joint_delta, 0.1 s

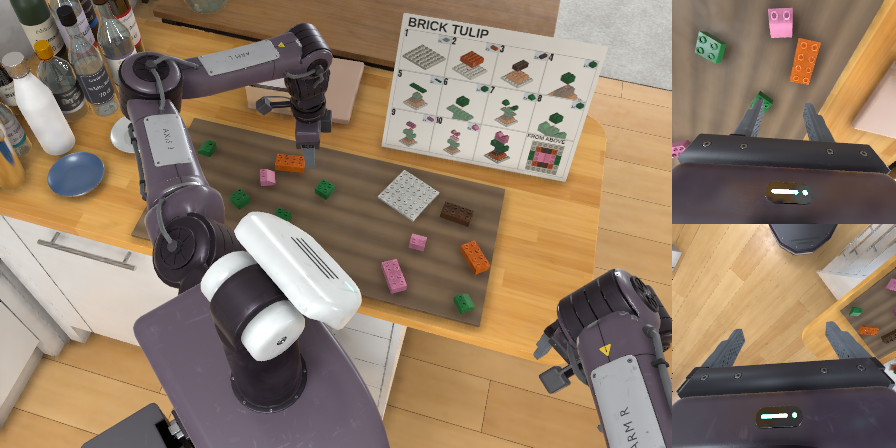R joints -23 146 46 119 -66 46 163, 407 -174 323, 0 0 -100, 0 100 0, 110. L joints 119 79 -132 87 -77 7 61, 425 518 100, 0 -1 -100, 59 81 -1, 53. Torso joints 830. Base. Camera -20 -232 1176, 30 45 -84, 83 -56 0

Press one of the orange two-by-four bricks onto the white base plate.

R499500499500501498499500 L436534544448511485383496 B500500500
